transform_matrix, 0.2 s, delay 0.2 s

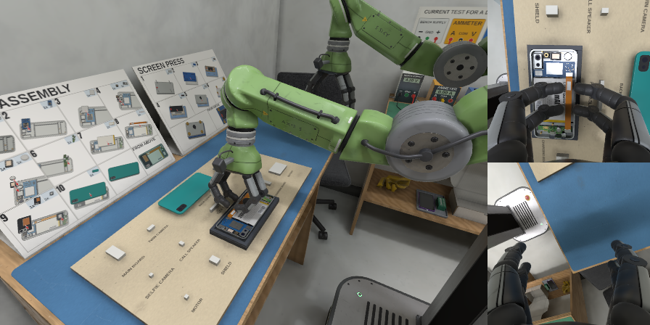R 418 -199 982, 0 2 -100, 93 -37 0, 126, tips 18 -74 147, 18 74 147, -18 74 147, -18 -74 147. L 491 247 855, -5 22 -97, 100 0 -5, 13, tips 18 14 131, 18 -14 131, -18 -14 131, -18 14 131. Base. Camera 265 616 1239, 42 -74 -53, -87 -49 0
right matrix: 0.367 0.930 0.002 0.418 0.930 -0.367 0.017 -0.199 0.017 -0.004 -1.000 0.982; gripper: 0.126; thumb: 0.018 -0.074 0.147; index: 0.018 0.074 0.147; middle: -0.018 0.074 0.147; ring: -0.018 -0.074 0.147
left matrix: 0.008 0.999 -0.049 0.491 0.976 0.003 0.218 0.247 0.218 -0.049 -0.975 0.855; gripper: 0.013; thumb: 0.018 0.014 0.131; index: 0.018 -0.014 0.131; middle: -0.018 -0.014 0.131; ring: -0.018 0.014 0.131
base: 0.000 0.000 0.000

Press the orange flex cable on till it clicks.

right matrix: 0.367 0.930 0.002 0.418 0.930 -0.367 0.016 -0.199 0.016 -0.004 -1.000 0.982
left matrix: 0.043 0.998 -0.042 0.491 0.975 -0.032 0.219 0.247 0.218 -0.050 -0.975 0.856; gripper: 0.030; thumb: 0.018 0.025 0.131; index: 0.018 -0.025 0.131; middle: -0.018 -0.025 0.131; ring: -0.018 0.025 0.131
